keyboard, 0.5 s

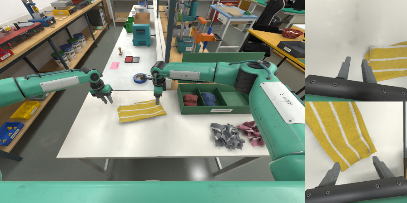R 32 545 505, -1 100 0, 6 0 100, 80. L -279 558 487, 15 99 0, 99 -15 -4, 28. Base. Head 0 49. Camera 631, 0 75 66, 100 0 0

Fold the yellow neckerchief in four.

R> q3 x5 L> q2
